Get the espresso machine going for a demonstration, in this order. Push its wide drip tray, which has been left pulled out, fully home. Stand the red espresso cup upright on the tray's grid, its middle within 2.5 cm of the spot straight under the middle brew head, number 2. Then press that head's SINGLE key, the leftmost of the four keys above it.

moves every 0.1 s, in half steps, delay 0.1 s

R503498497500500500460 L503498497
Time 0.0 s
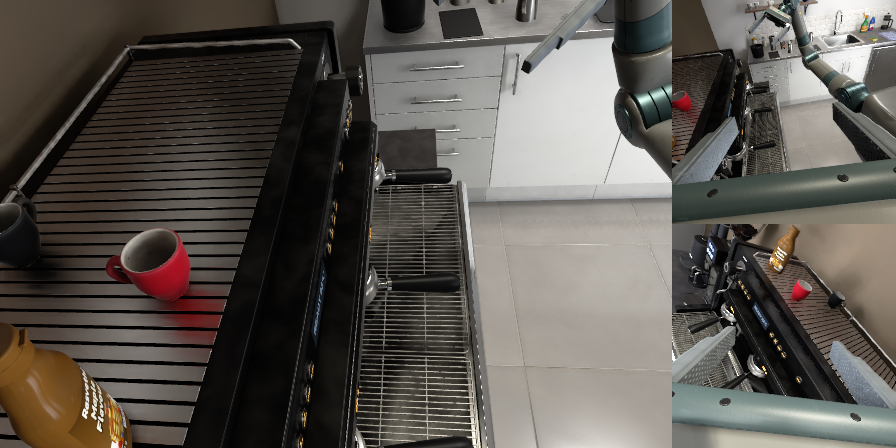C546 R533573392424541450436463567128e610625415 L525549224518539590598496482128e543595130

R504510498498502496460
R502528499499506492460
R503558501496514484460
R502588504495520478460
R502610506493526473460
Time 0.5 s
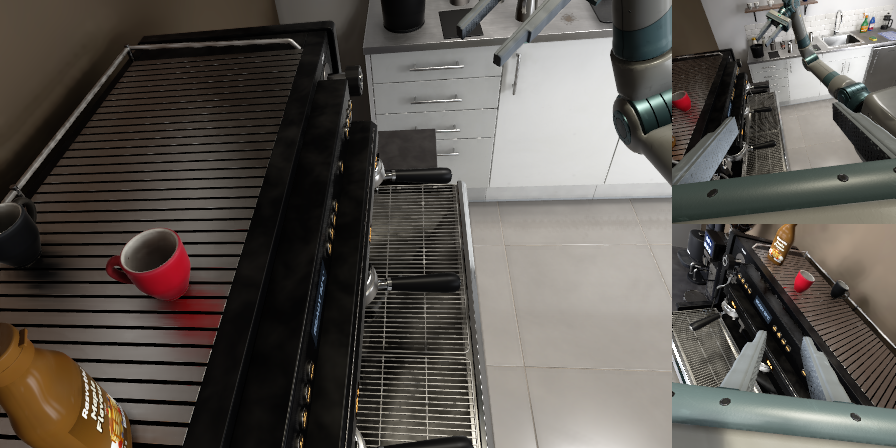C546 R533582393424546454438469572033e611631415 L525549224518539590598496482128e543595130

R502622506491528469466
R504628505489530470500
R506632504489530470500e521578489
R508634503492530471500e529580486
R510634502493530473500e550570485
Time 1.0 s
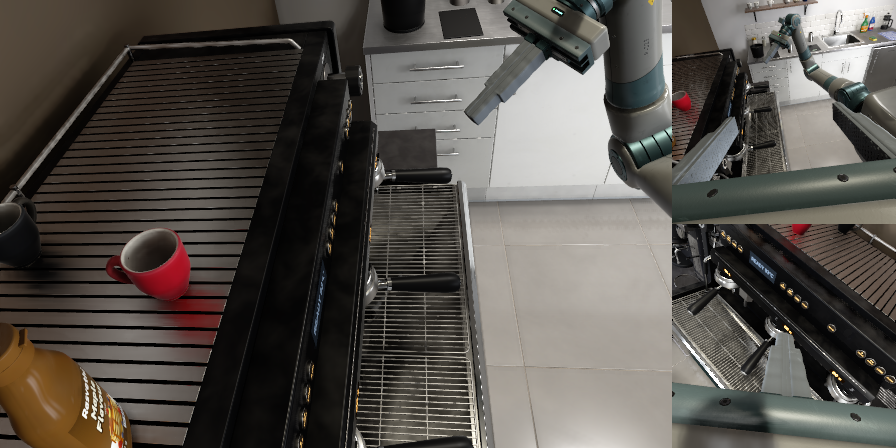C546 R533614394428562469453489588000e614648413 L525549224518539590598496482128e543595130

R513634499494530474500e567562485
R516634497493528477500e575562482
R520634496493526479500e578556478
R521632493494524481500e573560473
R523630493495522483500e569564469
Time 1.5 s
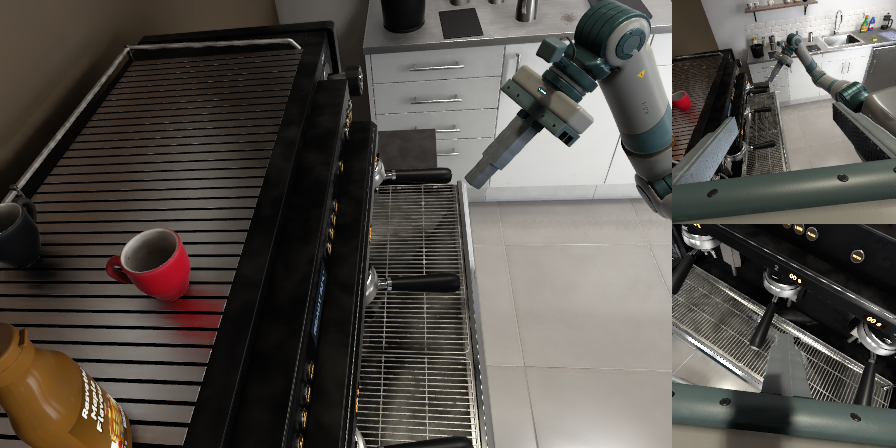C546 R536641394433571479470500595000e630663408 L525549224518539590598496482128e543595130

R526630489496522484500e558568463
R527630487495520487500e559572456
R531630485495518489500
R532628484495514489500
R535626481496512491500
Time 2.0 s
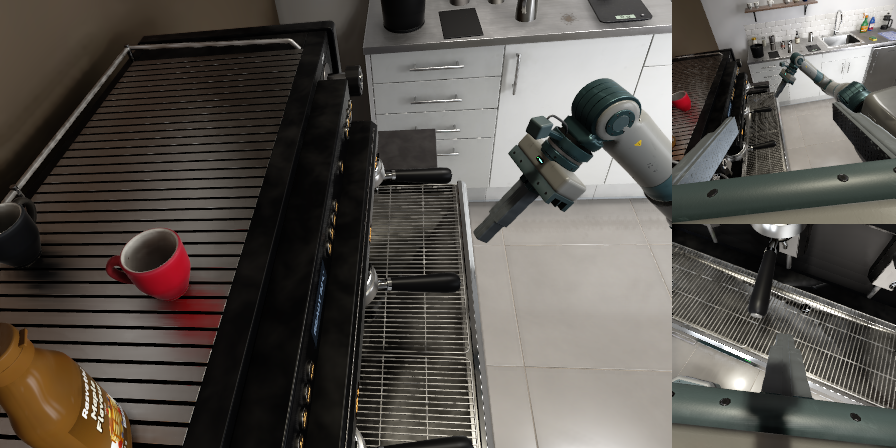C546 R542674392438578486485506599000e643679398 L525549224518539590598496482128e542595130

R536624478497510493500
R539626475497510493500
R541624474497508493500
R543622473496506495500
R545620472497502497500
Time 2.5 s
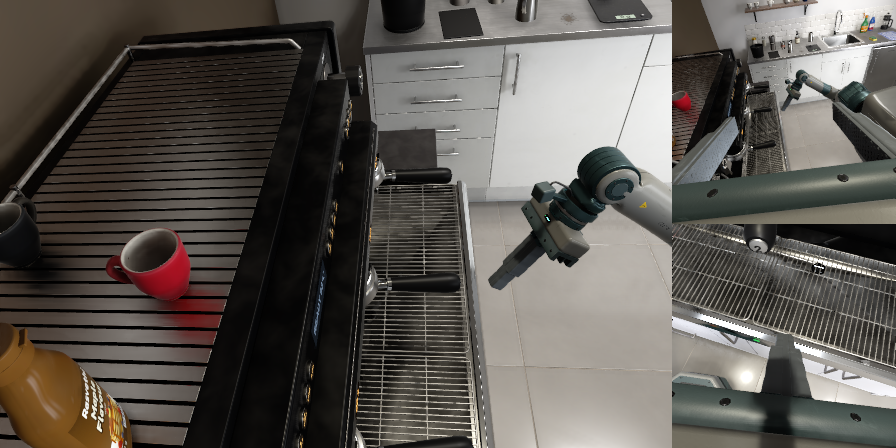C546 R549699387441580488492509599000e657694381 L525549224518539590598496482128e542595130

R546620470
R526608474497500499500
R496592480497500499500
R461564490
R436534498 L502500499
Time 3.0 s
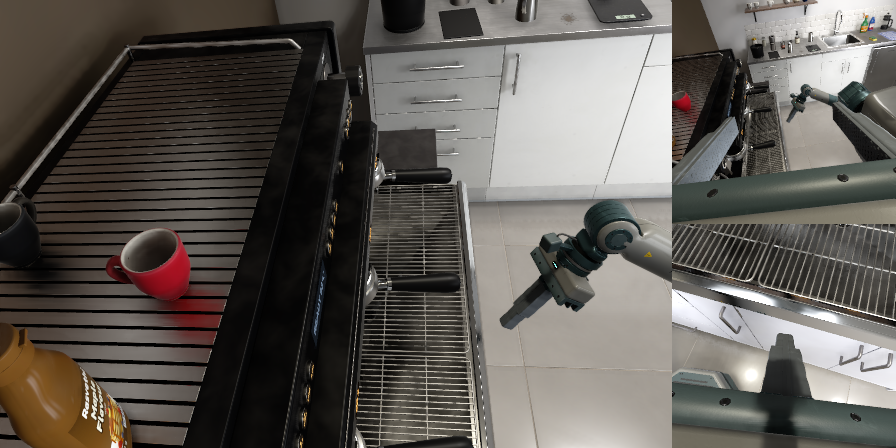C546 R552722382442580486492512599000e664704366 L525549224518539590598496482128e542595130

R424512506
R421500507
R419498508
R411498511
R415498510 L496500502
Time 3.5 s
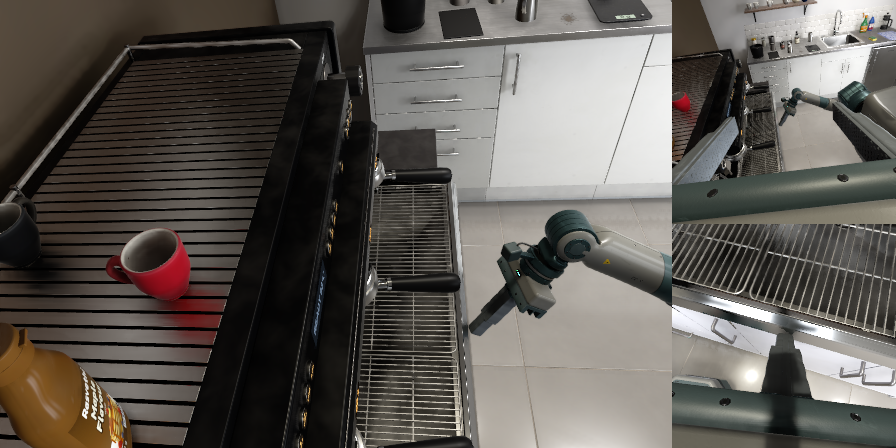C546 R534724384443581486492512599000e649705374 L526549224518539590598497482128e542595130

R421498509
R434498508
R444498506 L502498499
R452498505
R448498506500500504500
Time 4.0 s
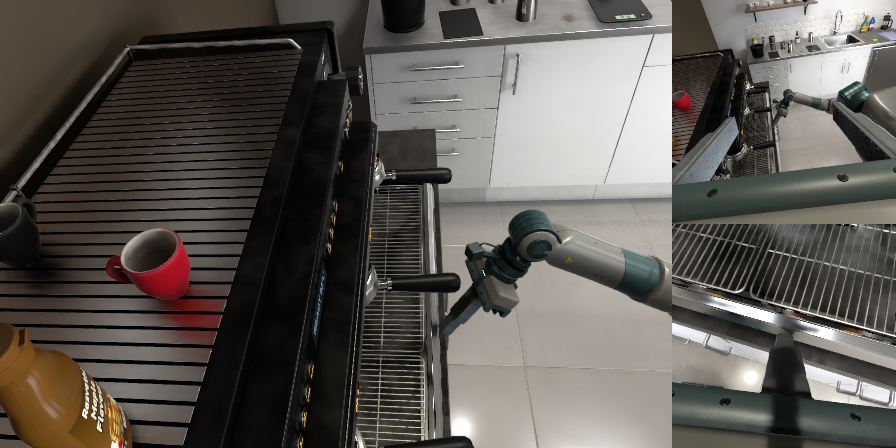C546 R525724385444582486492512599000e638704379 L526549224518539590598497482128e542595131

R444498506
R444498506
R444498506
R442498507
hold
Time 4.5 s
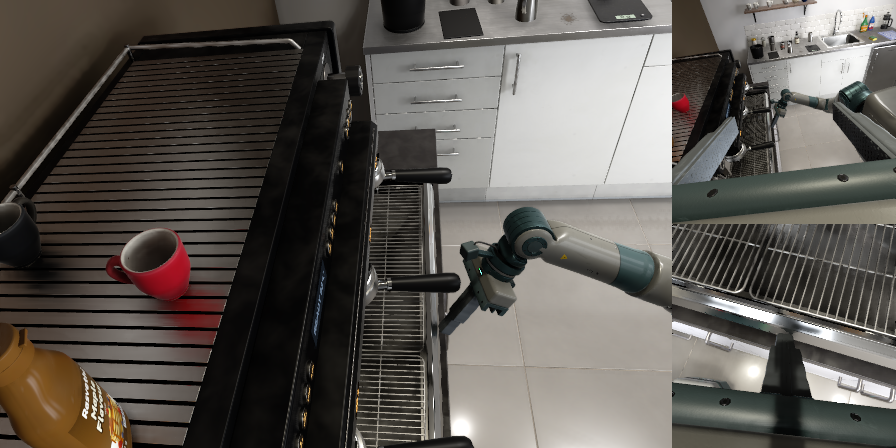C546 R525724385447584485493513599000e634702381 L528548224518539590598497482128e542595131

hold
R452496505
R488506503499500498510
R488506503499500498505
hold
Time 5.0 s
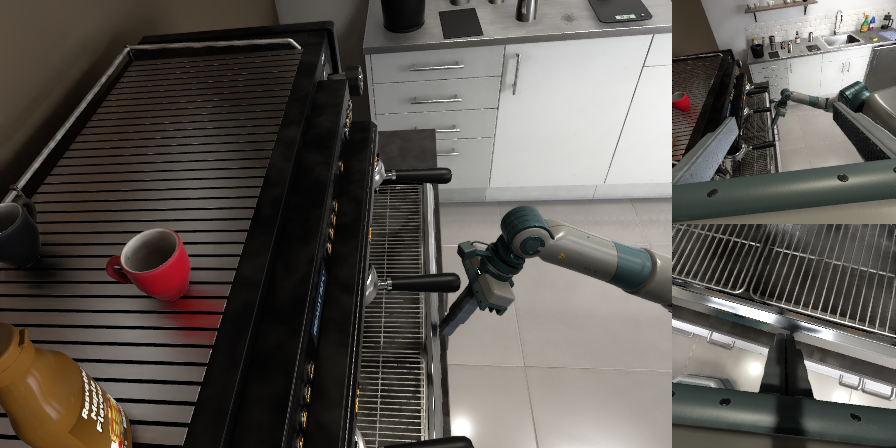C546 R525723385452586485493513599000e633701383 L525549223517539590598496483128e542595130

R484508509
R486508504 L501498508
R497504503499500509500
R513496501500500511500
R540482498501500513500
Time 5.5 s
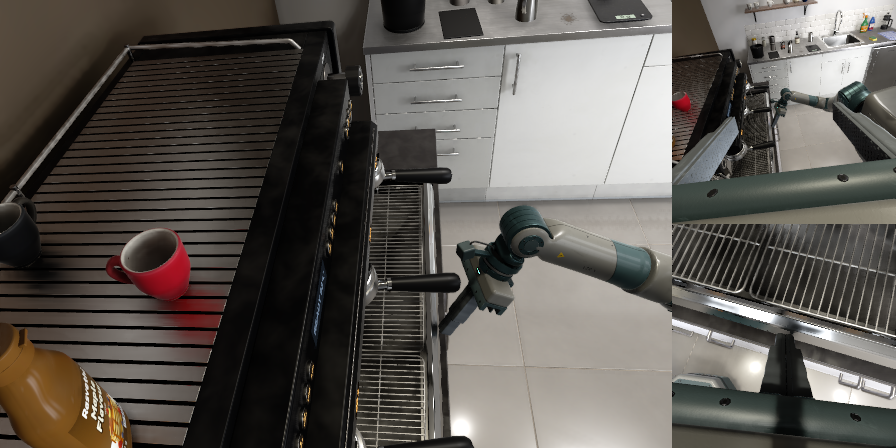C546 R525724385448584485493513599000e636702381 L525549224518539590598496482128e542595130

R572458496502500516500e577512461 L503498501
R588428493503500518500e581504466
R579402493504500516500e559492486
R552382495505500511500
R523372497503502507500
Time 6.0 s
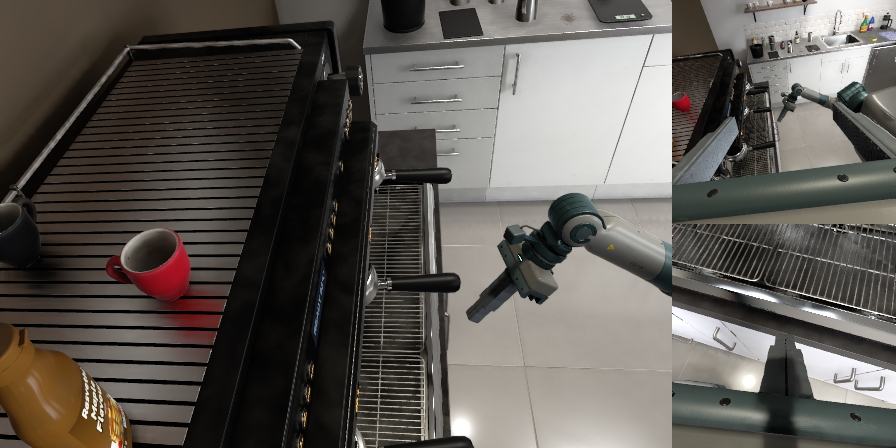C546 R541708384439578487492510599000e651701377 L526549224518539590598497482128e543595130

R498368496504502505500 L493502499
R487366495504502505500
R484366494
R483366490503502503500
R476366484504502505540
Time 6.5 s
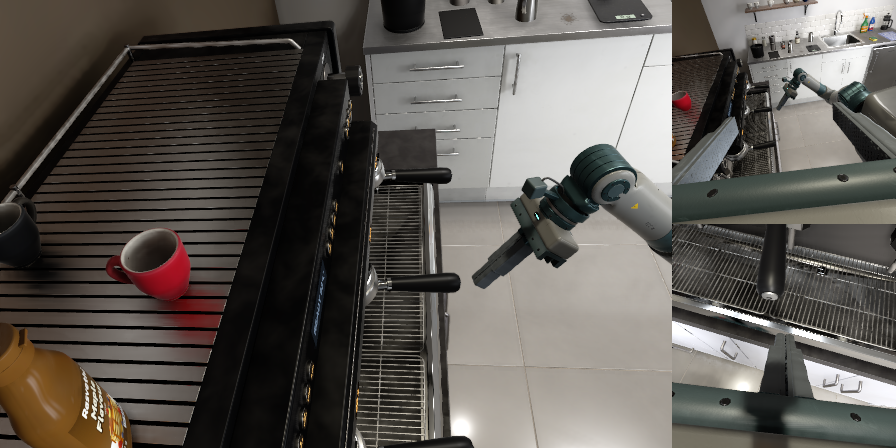C546 R538679384436576491493507600000e641688392 L524549224518539590598496482128e542595131

R467370479504502505540
R459372476502502506540
R452376473502502506540
R446380469502504506540
R440386465
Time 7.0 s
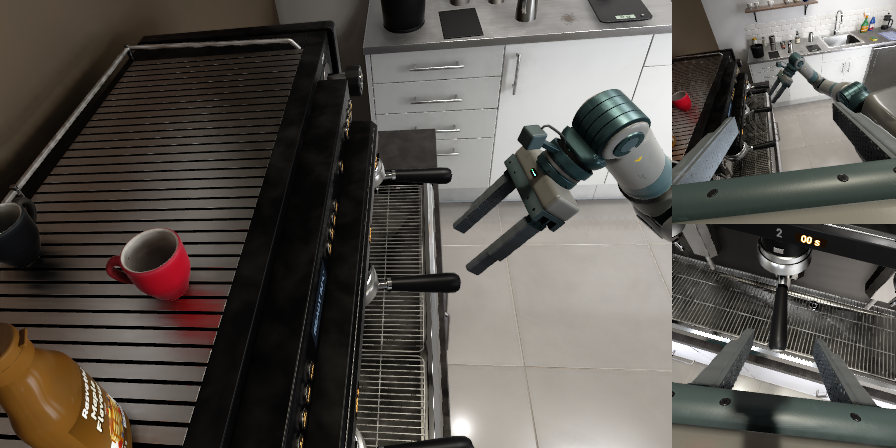C546 R527649378433574495496504600097e623665408 L524549224518539590598496482128e542595130

R434390461502502504500
R428396457502502506500
R422400453
R416406451500502506500
R411410448499502507500
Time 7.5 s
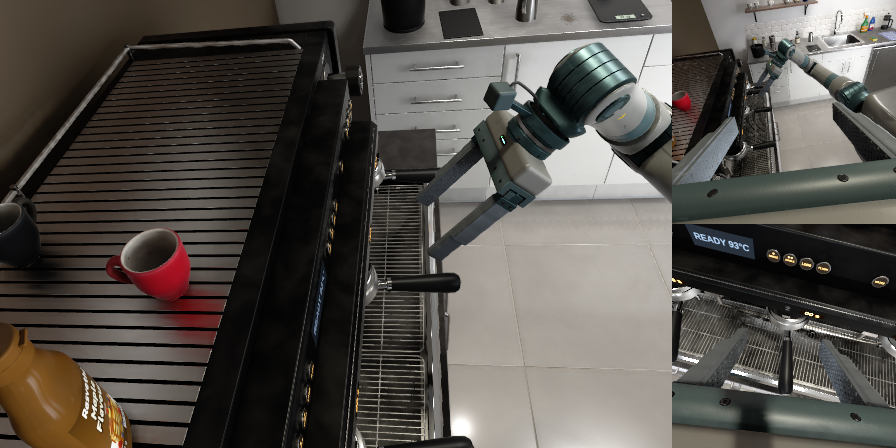C546 R511629370432573497497502600097e609631415 L525549224518539590598496482128e542595130

R408416447499500509500
R406420446499498509500
R404422447500496511500e445378473
R400424447500494515500e443394468
R395428446501492517500e440410465
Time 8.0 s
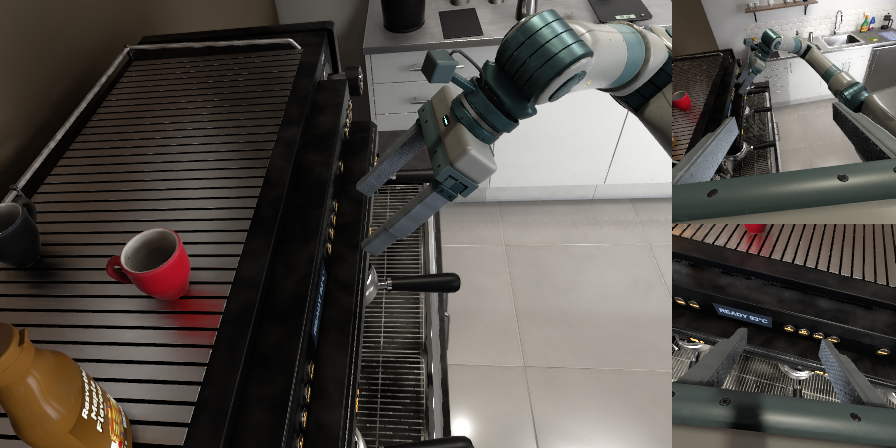C546 R488610357427568495496502600097e598601411 L525549224518539590598496482128e542595130

R391432446500490520500
R390434444500488522500
R391440446500488526500
R392444450501486528500
R406454457500486526500
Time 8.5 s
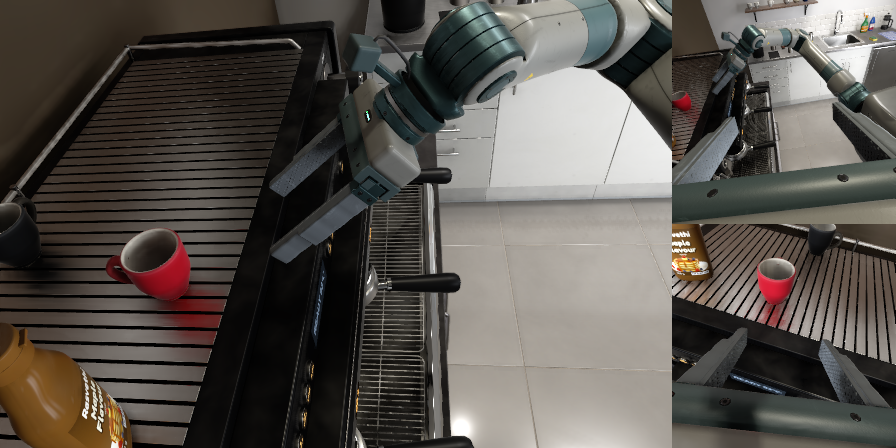C546 R465598347419557489488501599097e586585402 L525549224518539590598496482128e543595130

R426466468500488522500e456488477
R452478479500492515500
R476488490
hold
hold
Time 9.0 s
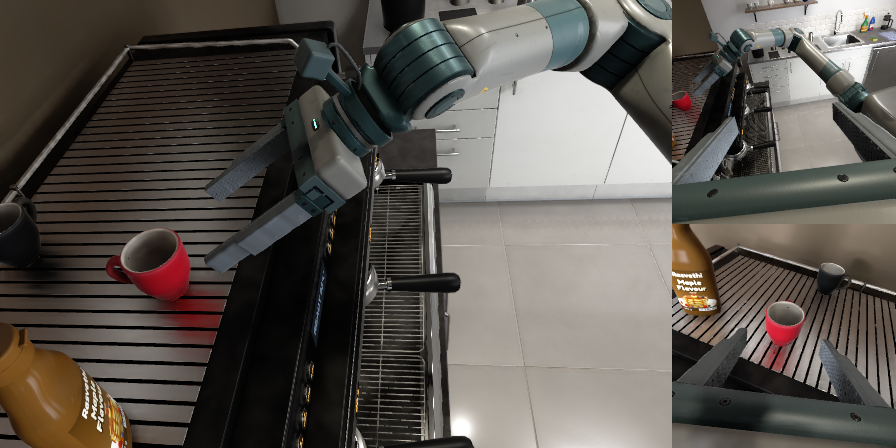C546 R454594342414549485482499598097e580583399 L525549224518539590598496482128e543595130

hold
hold
hold
hold
R506496498
R507496497
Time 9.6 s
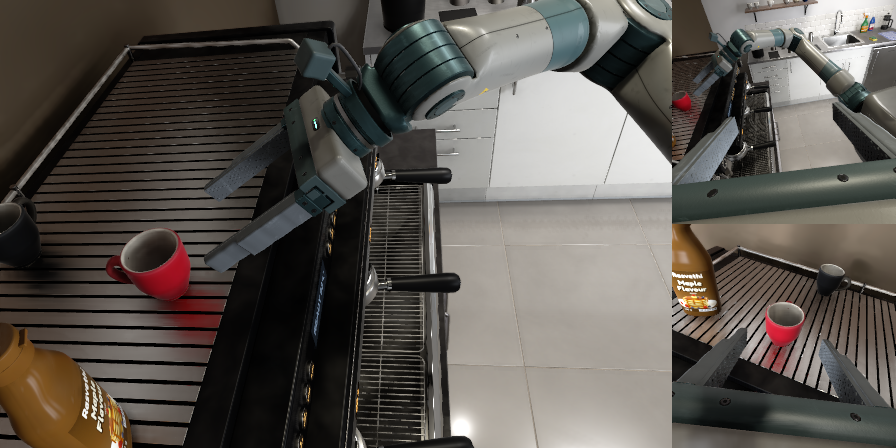C546 R454594342414549485482499598097e580584399 L525549224518539590598496482128e543595130

hold
hold
hold
hold
R487504495
R468512492
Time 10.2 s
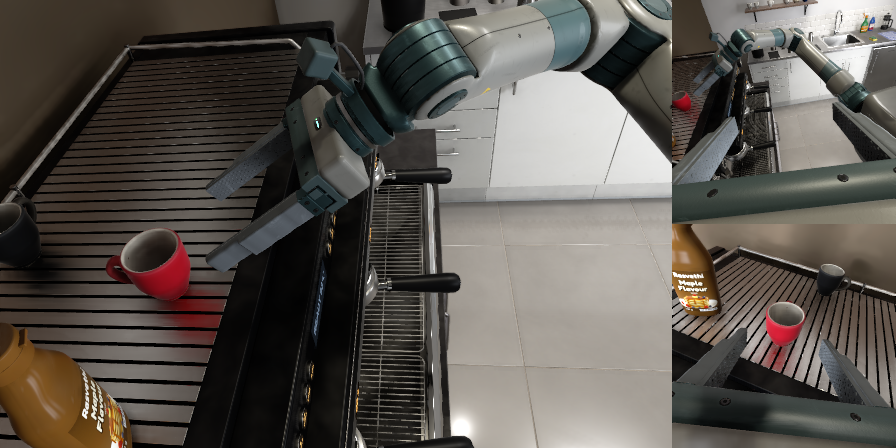C546 R454594342414549485482499598097e580583399 L525549224518539590598496482128e543595130

R449522487501498502500
R437528485
R437528485
R444522486
R457514490e460500478
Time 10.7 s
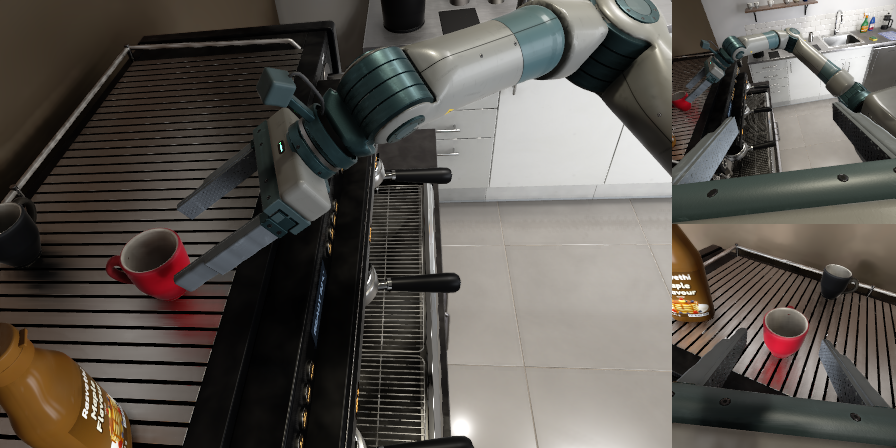C546 R442599340414548484481499598097e572581394 L524549224518539590598496482128e543595130

R468508492500500500500
R475504493
R478502494
R485500495
hold
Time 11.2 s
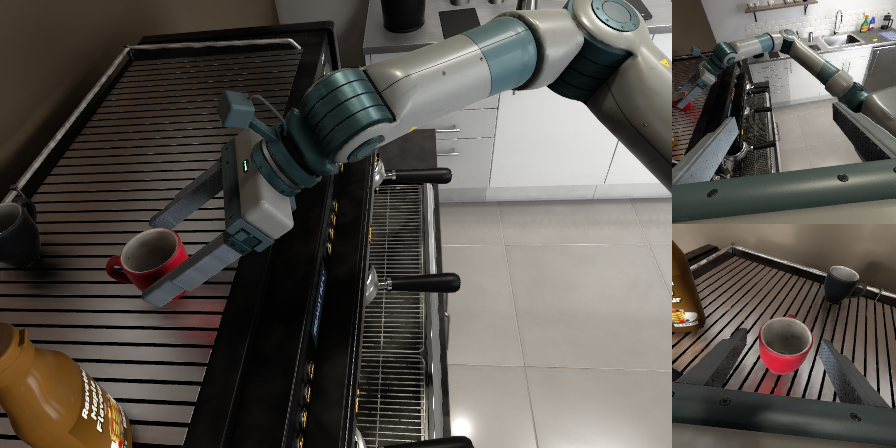C546 R434601338414548484481499598097e566581391 L525549224518539590598496482128e543595130

hold
R504498498500500500460
R506498498500500500460
R504498498500500500460
R504498498500500500490
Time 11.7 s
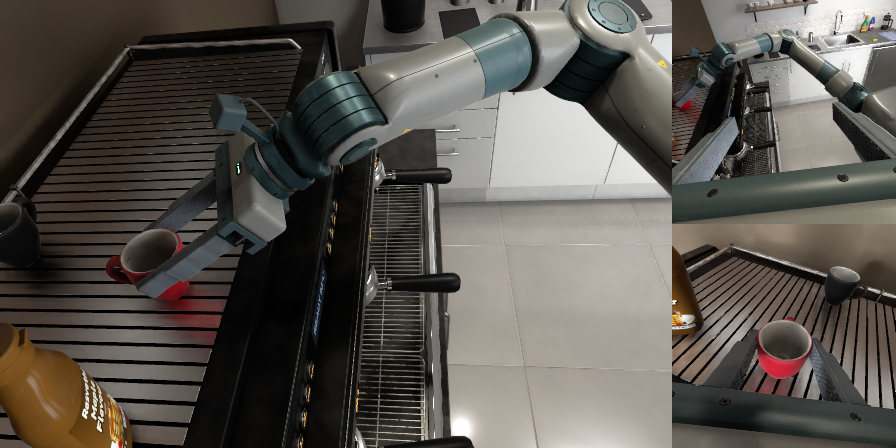C546 R434601338414549484481499598067e566581390 L525549224518539590598496482128e543595130

R504494498500500500490
R508480499500500500490
R514462498
R536452502
R561454505
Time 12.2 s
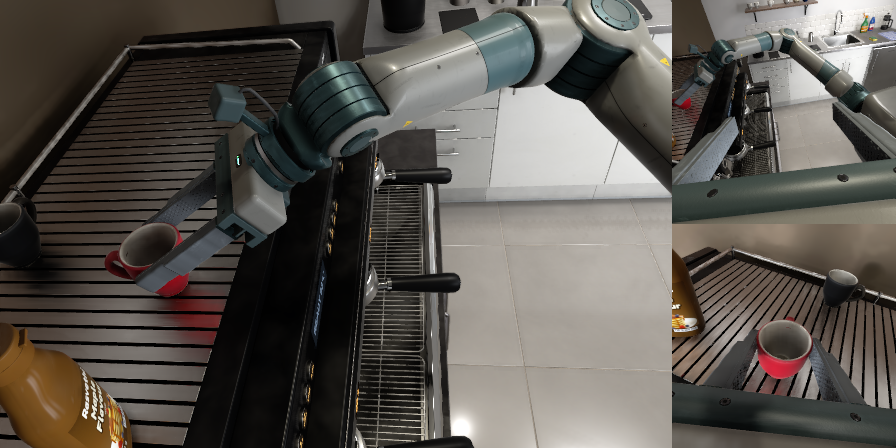C546 R436597339414549484481499598067e568579391 L524549224518539590598496482128e543595130

R583464506e546510533
R593472509
R582480509
R561486507
R536492502
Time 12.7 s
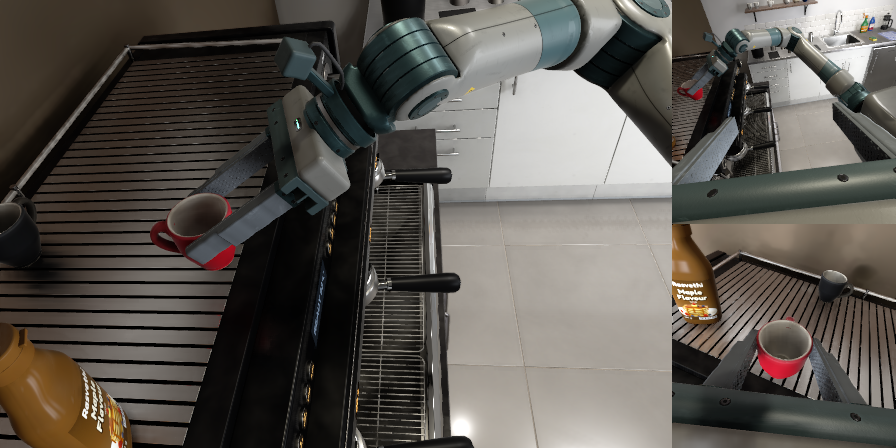C546 R453591341414548484481499598067e579582398 L525549224518539590598496482128e543595130

R516494497
hold
hold
hold
hold
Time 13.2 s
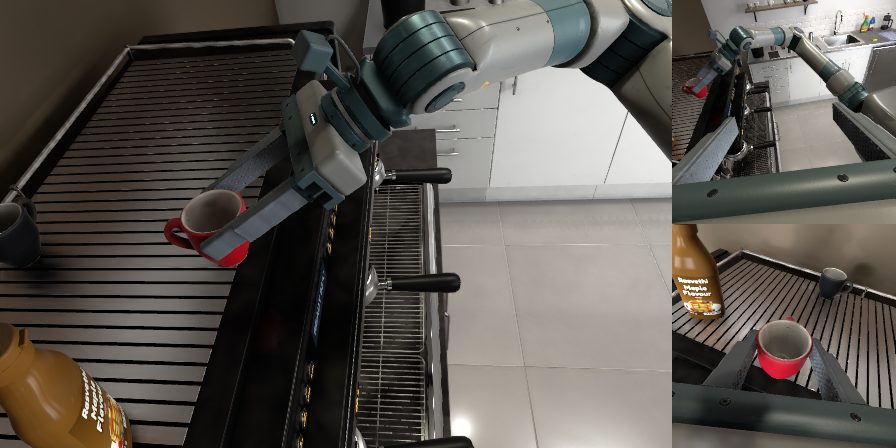C546 R454591341414549484481499598067e580582398 L524549224518539590598496482128e543595130

hold
R506496498
R506494498
hold
hold
hold
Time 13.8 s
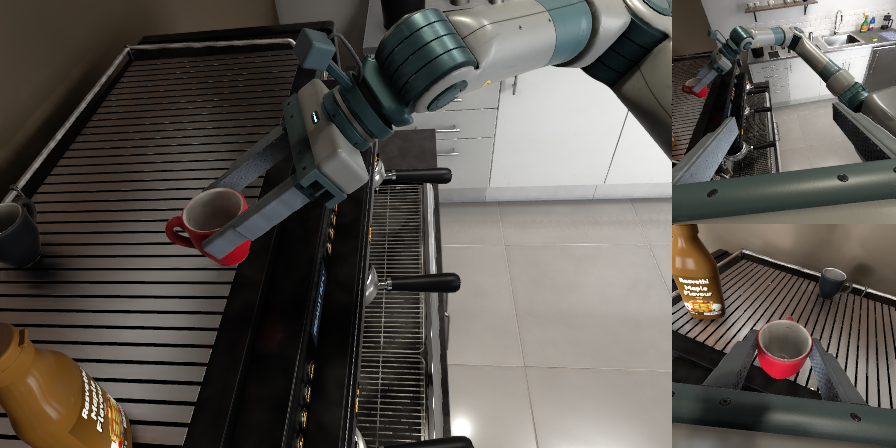C546 R455591341414549484481499598067e580582399 L525549224518539590598496482128e543595130

R523498503
R547500508501498502500
R579504519500498500500
R603510528500496500500
R618518537499496498500e566580548
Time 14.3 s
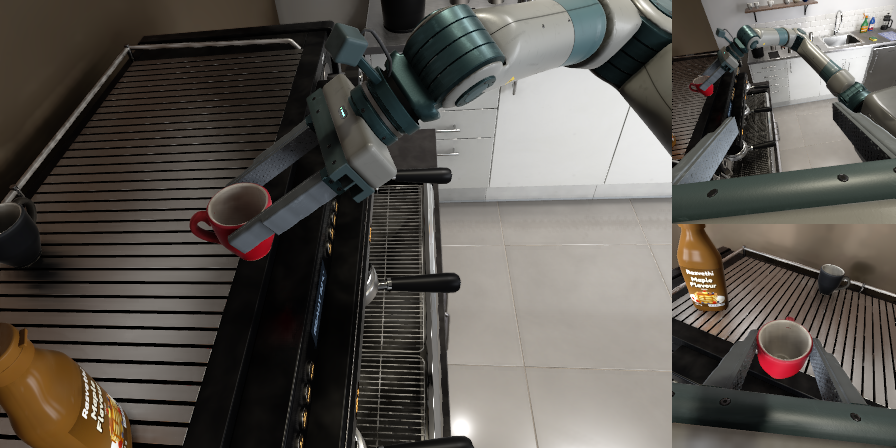C546 R468592345414548483480499598067e588588404 L525549224518539590598496482128e543595130

R620528543499494498500
R616538549
R611546553499494498500
R605556558499494498500
R600562562501492497500
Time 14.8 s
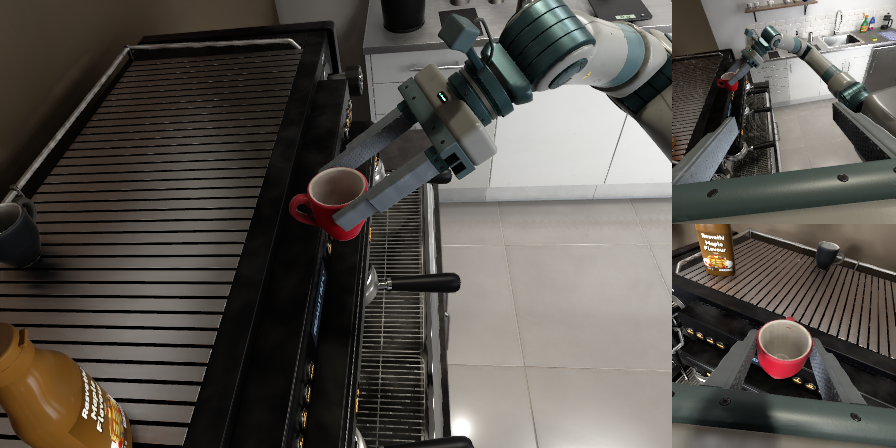C546 R490600355415548479476500597067e604614414 L525549224518539590598496482128e542595130

R592568565501492497500
R587574568502492499500e556646498
R579580569500492500500e556644488
R573586571500492500500e553642478
R564590571499490498500e550634470
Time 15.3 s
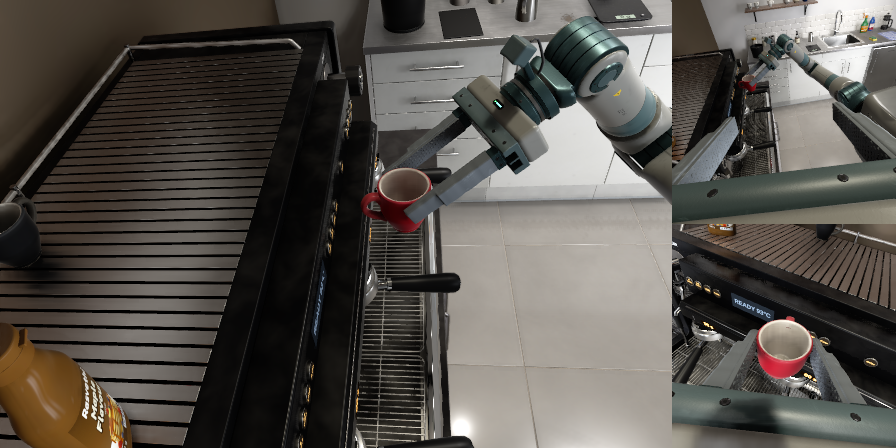C546 R509617371416548474471500596067e616647413 L525549224518539590598496482128e542595130

R556596572502490499500e550624464
R546600569502488499500
R539606566502488499500
R524608562500486500500
R511612558500484500500
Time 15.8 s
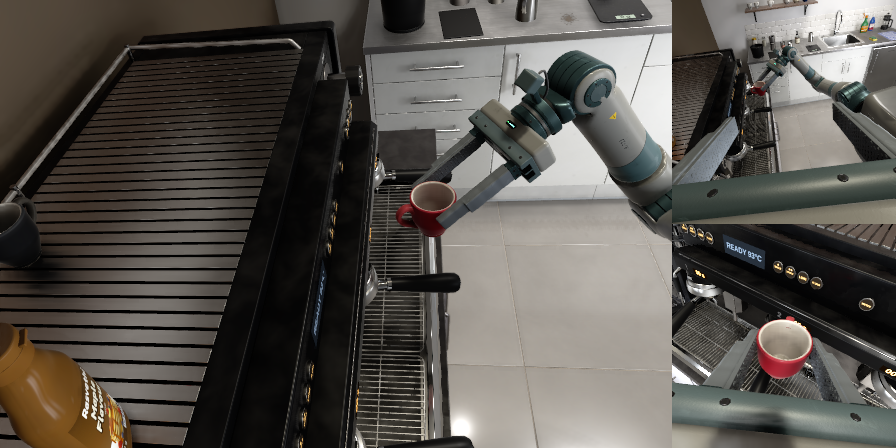C546 R518643388419548466461499592067e626673404 L525549224518539590598496482128e542595130

R493614551502482499500
R478616546501482497500
R461614536501482497500
R451612527502482499500
R439608515502482499500
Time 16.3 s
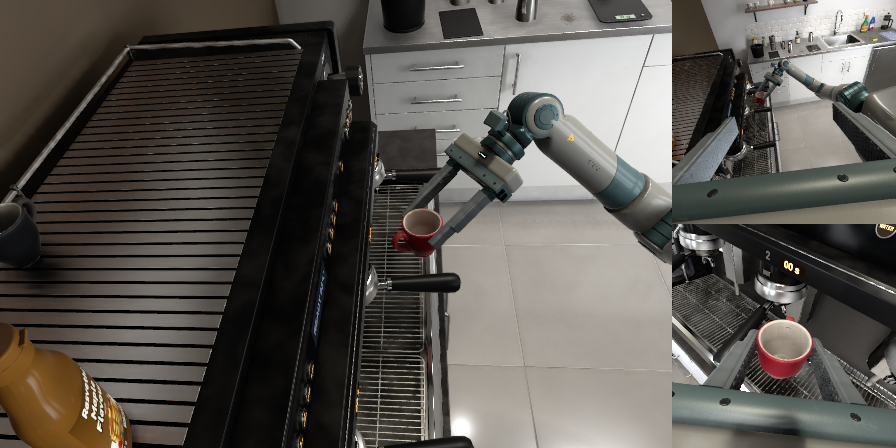C546 R512666396425549455448500586067e627681399 L525549224518539590598496482128e542595130

R432602503502482499500
R430592484500484500500
R432582468501486502500
R440568456501490502500
R448556448501490502500
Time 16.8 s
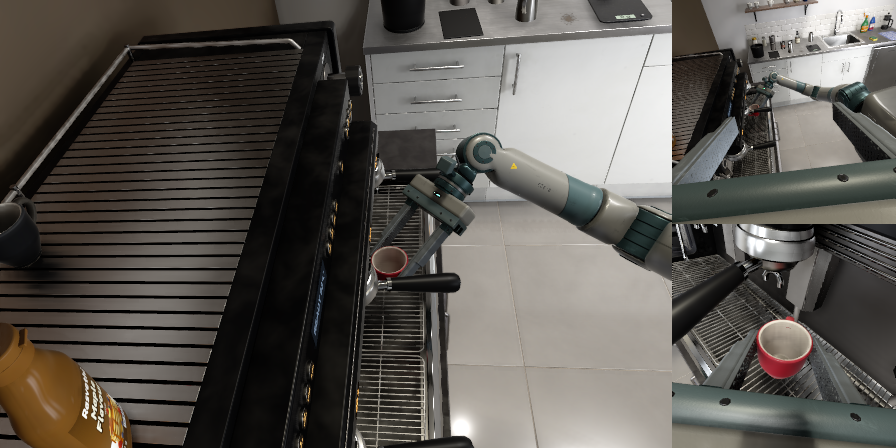C546 R495689392432549446438500578067e616684398 L524549224518539590598496482128e543595130

R454546443501492502500
R457542440500492500500
R458538437500494500500
R460536436501494502500
R465532437499494503500
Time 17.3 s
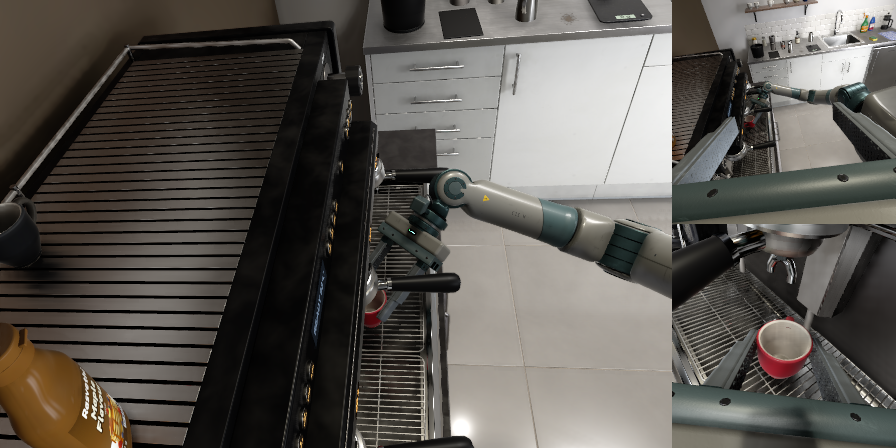C546 R486698380435549442433500575067e609687395 L525549224518539590598496482128e543595130

R471528441
R480524457
R489520474
R499520487
R502518495
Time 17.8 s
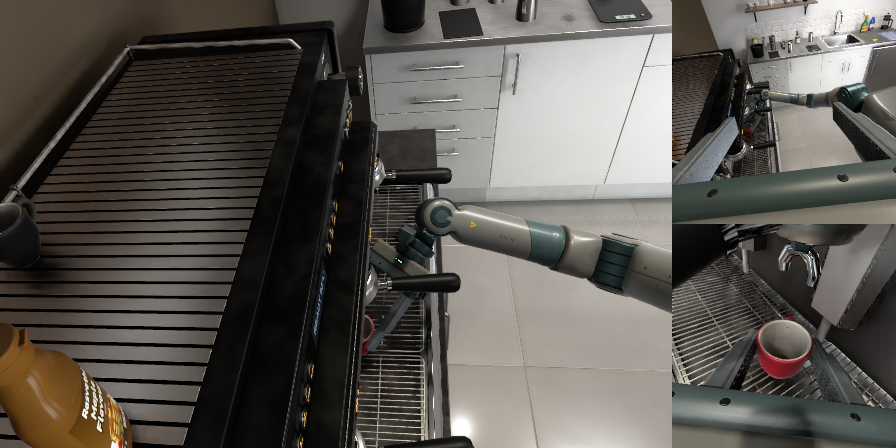C546 R481704372436548441432499573067e605691392 L525549224518539590598496482128e543595130

R504512498
hold
hold
hold
R502504499
R502504499502498499522
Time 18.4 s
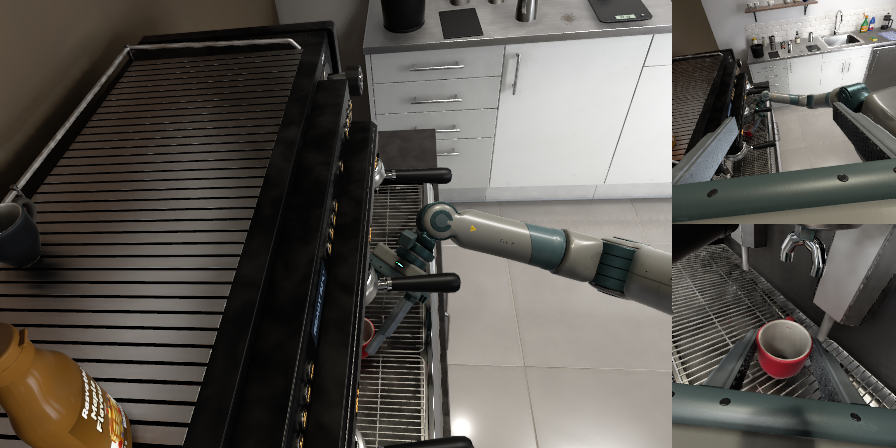C546 R481705372435548441432499574067e605692391 L525549224518539590598496482128e542595130

hold
hold
R503498497500500500500
R506496500
R517492510
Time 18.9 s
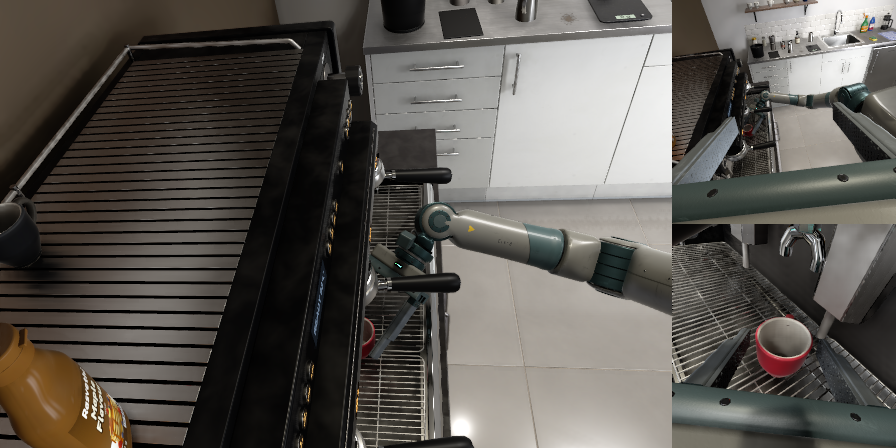C546 R481706372436549440432499573089e605692391 L524549224518539590598496482128e542595130

R532490525e517498504
R548486541
R556482550500502500500
R558472556501504497500
R554462557505508496500
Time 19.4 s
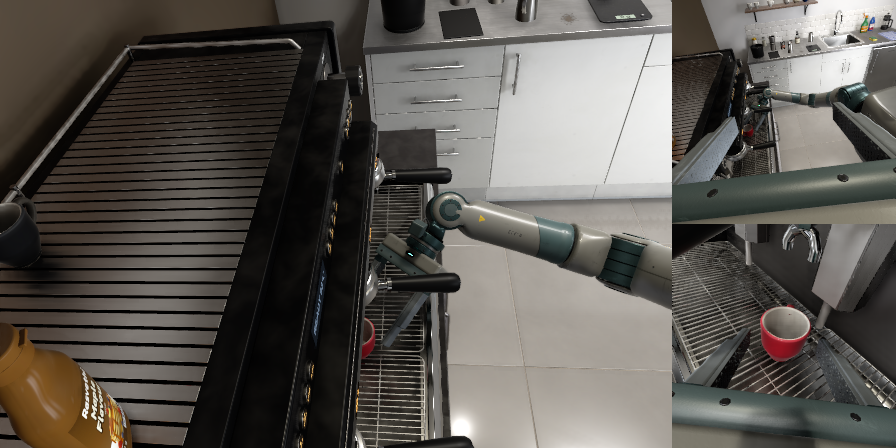C546 R489704380435548441432499574089e613690393 L525549224518539590598496482128e542595130

R549442560510516492500
R542422565514526487500
R537404563515532483500e533434543
R535396557516534480500e522428543
R534390544513536479500
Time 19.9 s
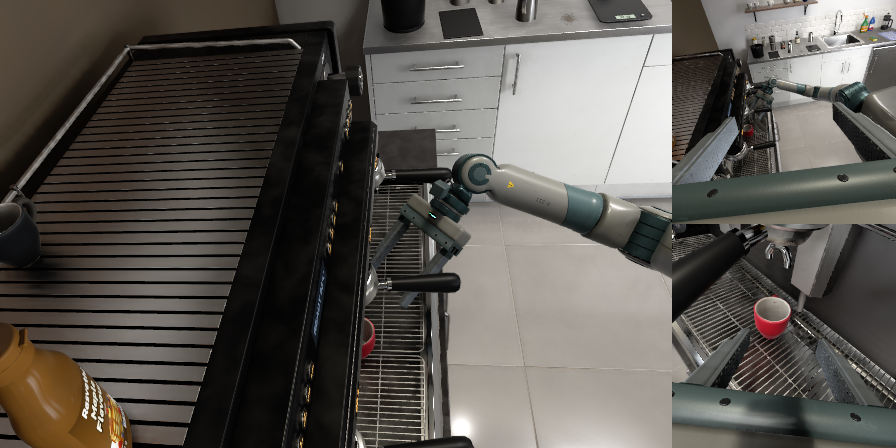C546 R499689394432558456445498584089e622678401 L525549224518539590598496482128e543595130

R533386532511536480460
R534384509507536482460
R534384488504536483460
R532392458500534485460
R527400435497530488468
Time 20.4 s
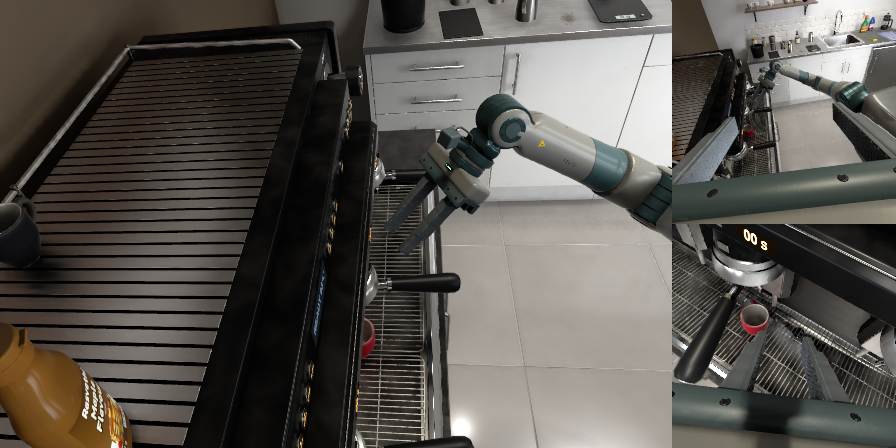C546 R506665398432571480470499595017e622663409 L525549224518539590598496482128e542595130

R512410415497526493500
R498416408498524494500
R481422408498522494500
R470430413498522496500
R459436417499520498500
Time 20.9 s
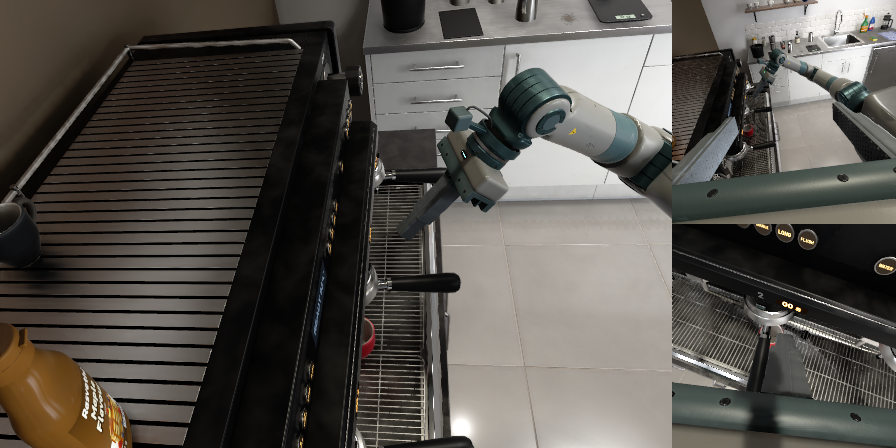C546 R506646380434574492490501599000e612641414 L525549224518539590598496482128e542595130

R451442425499518498500
R445446430501516497500
R444452434501516497500
R452460447502514499500
R463472459500510500500
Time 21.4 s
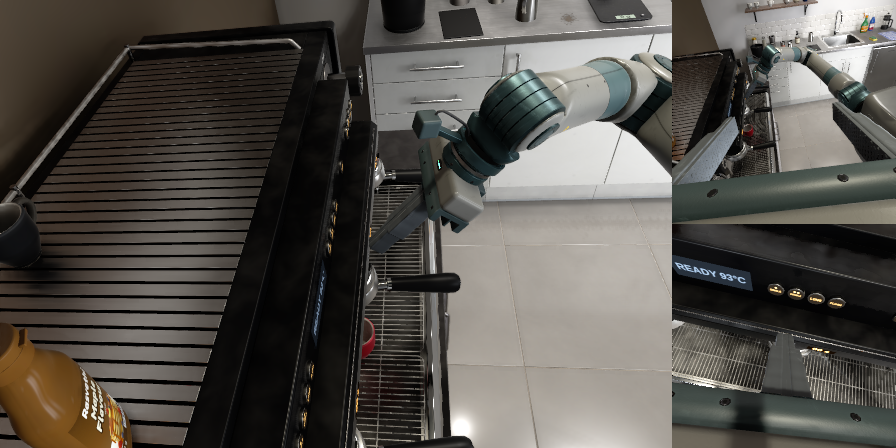C546 R494634365435576503504500600000e600607412 L525549224518539590598496482128e542595130

R479482476
hold
hold
hold
hold
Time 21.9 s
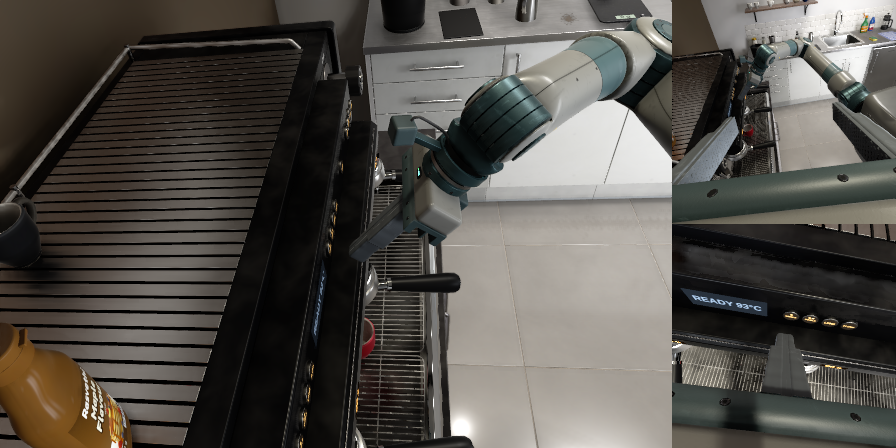C546 R490631361435576505508500600000e597601411 L525549224518539590598496482128e543595130

hold
hold
R501498497
R501498497
hold
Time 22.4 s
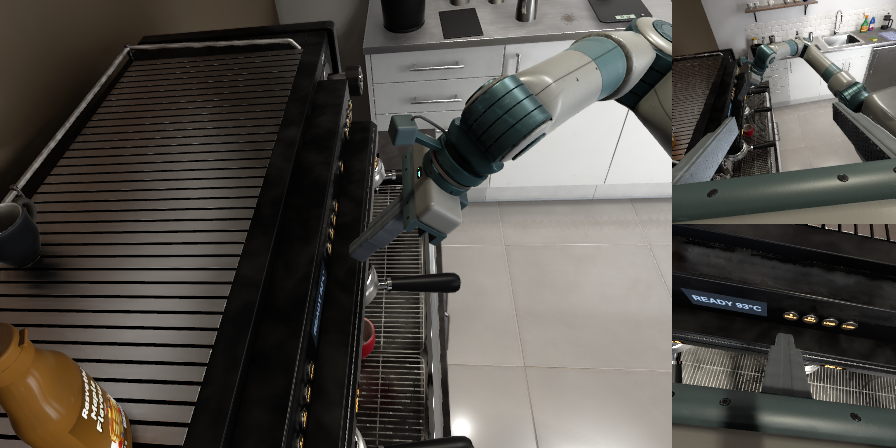C546 R490631361435576505507500600000e597601411 L525549224518539590598496482128e543595130

hold
hold
R491498499e487492495
R478498500e482486493
R472498501e478482490
R475498502
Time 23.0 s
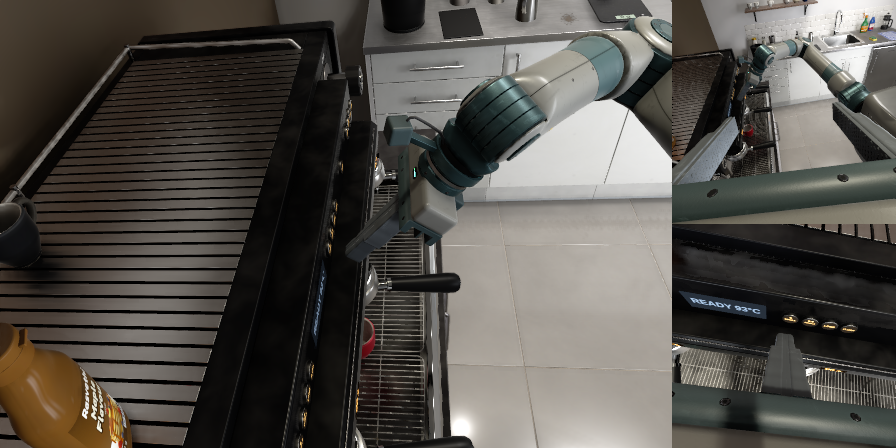C546 R486632361435576505507500600000e595600410 L525549224518539590598496482128e542595130

R478498500
R481498501
R483498501
R485496500
R485496500
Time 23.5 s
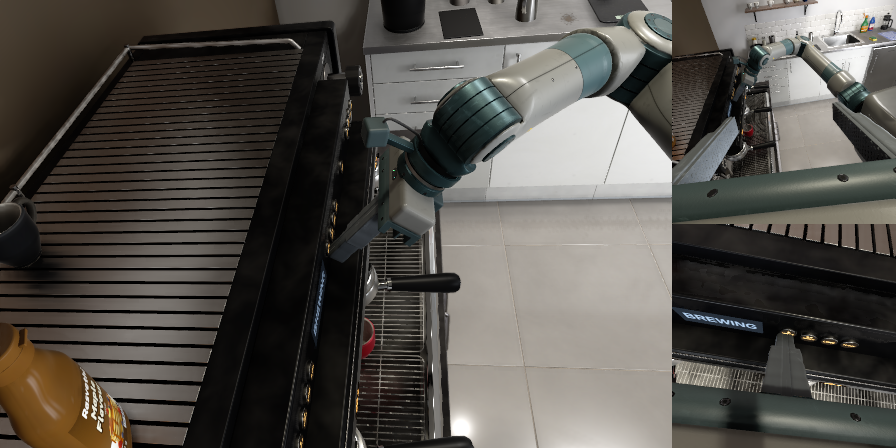C546 R483632362436576504507500600000e593597408 L525549224518539590598496482128e542595131

R487496501
R502496499
R519496499501500502540
R543492495501500502540
R568488491501500502540
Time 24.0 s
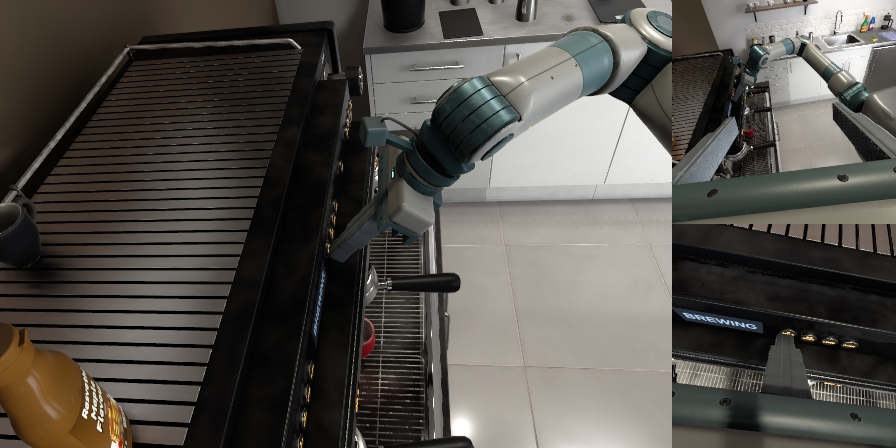C546 R484632361436577504507500600027e594598409 L523549224518539590598496482128e542595131

R584480489501500502540
R588476487501500502540
R573478489500500500540 L507498497
R551486492499500498540
R526492494499500498520
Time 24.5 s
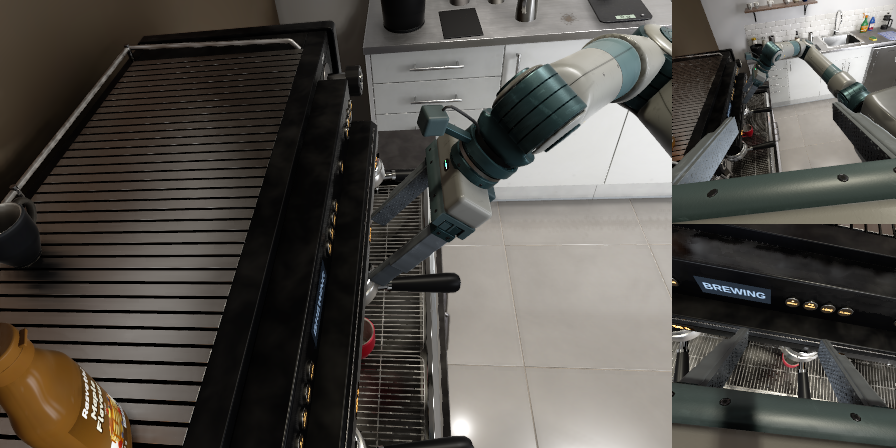C546 R500628360435576504507500600120e601606412 L526549224518539590598497482128e543595130

R511496495 L498500496
hold
hold
hold
hold
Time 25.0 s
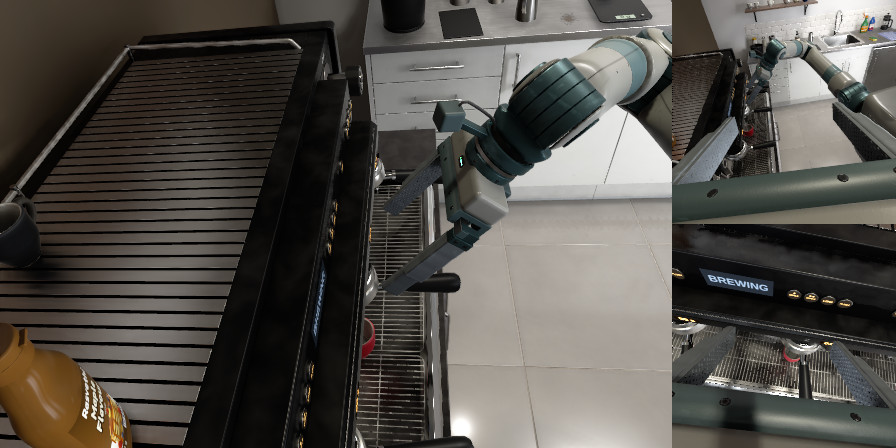C546 R502628359435576504507500600128e601607413 L525549224518539590598496482128e542595130

hold
R504498498
hold
hold
hold
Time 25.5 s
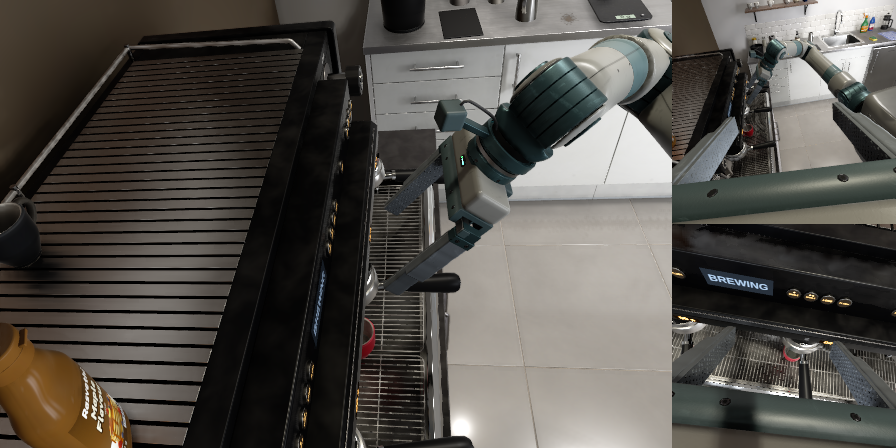C546 R502628359435576504507500600128e601607413 L525549224518539590598496482128e542595130

hold
hold
hold
hold
hold
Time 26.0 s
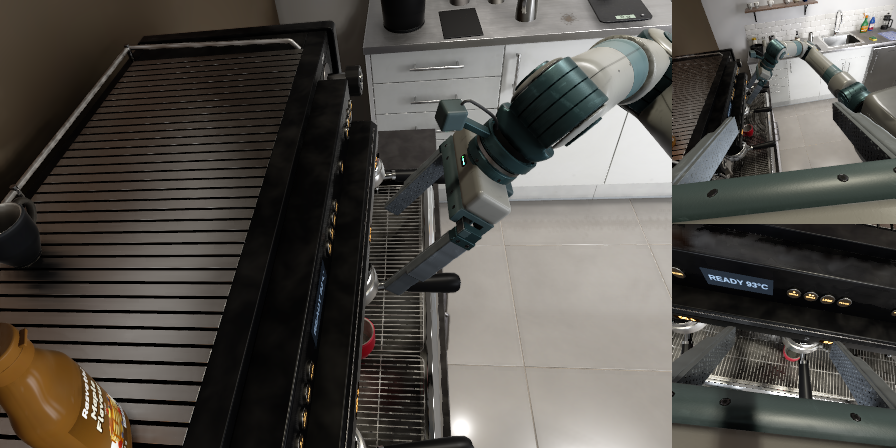C546 R502628359435576504507500600128e601607413 L525549224518539590598496482128e543595130

hold
hold
hold
hold
hold
